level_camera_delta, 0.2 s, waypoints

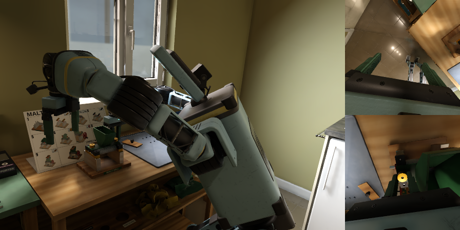R -261 486 1191, 0 100 -1, -64 0 -76, 24. L -317 289 719, 0 100 0, 23 0 97, 110. Base. Camera 627, 2 28 96, 100 -7 0

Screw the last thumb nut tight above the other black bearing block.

R500500500500553500492 B500500500
